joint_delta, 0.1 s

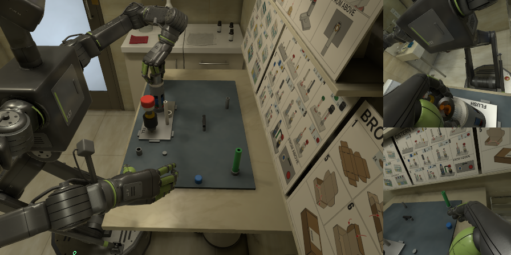R joints 74 98 -67 118 -48 41 -154, 402 -280 180, -1 82 -57, 100 1 -1, 96, tips 15 -12 123, 21 106 124, 4 106 125, -13 107 122, -28 104 102. L joints 109 49 -91 100 142 -95 -80, 356 167 174, 0 0 -100, 74 67 0, 36, tips 16 -19 124, 24 -70 125, 6 -70 125, -10 -42 58, -22 -41 52. Torso joints 342. Base. Camera 519 -675 674, -2 74 -67, 100 2 0

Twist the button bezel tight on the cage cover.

R500501501502499500501500t500500500 L508545500538484569607506t500504500i500496500m500496500r500501500l500500500 B500500500
